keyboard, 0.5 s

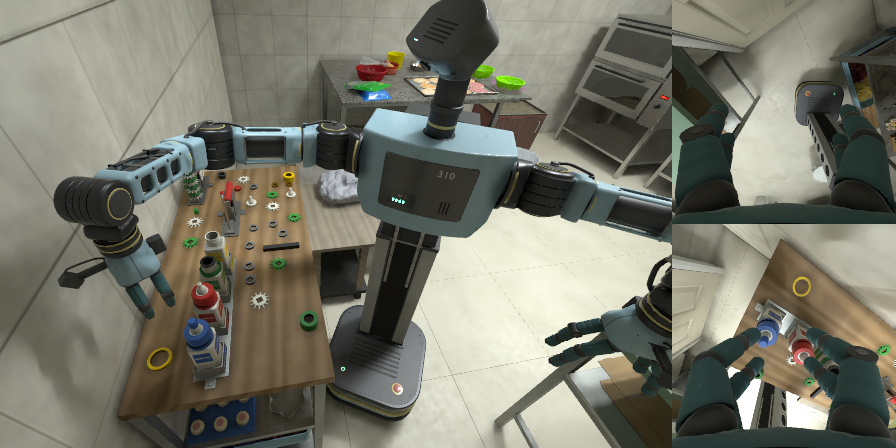R -320 496 339, 0 100 0, -69 0 72, 46, tips 19 -32 131, 19 31 131, -19 31 131, -19 -31 131. L 457 488 224, 0 100 0, -94 0 33, 112, tips 19 66 131, 19 -66 131, -19 -66 131, -19 66 131. Base. Camera 1628, 3 66 75, 100 -5 0

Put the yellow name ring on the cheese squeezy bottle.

R> a12 f28 q19 z4 thumb 0 -2 0 index 0 2 0 middle 0 3 1 ring 0 -2 0
